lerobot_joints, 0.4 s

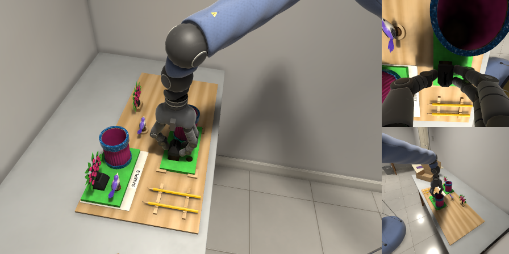R joints 108 19 -118 92 -68 16 -38, 820 -50 829, 0 0 -100, -94 -34 1, 31, tips 0 -27 177, 15 26 178, -15 27 178. Torso joints 571. Base. Camera 569 408 1469, 28 -63 -72, -88 -47 7
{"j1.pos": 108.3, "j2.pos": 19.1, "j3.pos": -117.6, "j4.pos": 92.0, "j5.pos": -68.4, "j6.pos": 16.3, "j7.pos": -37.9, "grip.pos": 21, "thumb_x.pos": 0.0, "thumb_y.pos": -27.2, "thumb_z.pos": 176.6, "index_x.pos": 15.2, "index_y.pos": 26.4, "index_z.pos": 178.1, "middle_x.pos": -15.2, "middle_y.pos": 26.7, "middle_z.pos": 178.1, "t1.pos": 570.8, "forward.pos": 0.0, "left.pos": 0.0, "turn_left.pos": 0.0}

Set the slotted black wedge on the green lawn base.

{"j1.pos": 107.3, "j2.pos": 19.2, "j3.pos": -118.0, "j4.pos": 92.0, "j5.pos": -67.6, "j6.pos": 15.3, "j7.pos": -37.9, "grip.pos": 11, "thumb_x.pos": 0.0, "thumb_y.pos": -20.8, "thumb_z.pos": 174.2, "index_x.pos": 15.2, "index_y.pos": 21.1, "index_z.pos": 176.6, "middle_x.pos": -15.2, "middle_y.pos": 21.4, "middle_z.pos": 176.6, "t1.pos": 571.6, "forward.pos": 0.0, "left.pos": 0.0, "turn_left.pos": 0.0}
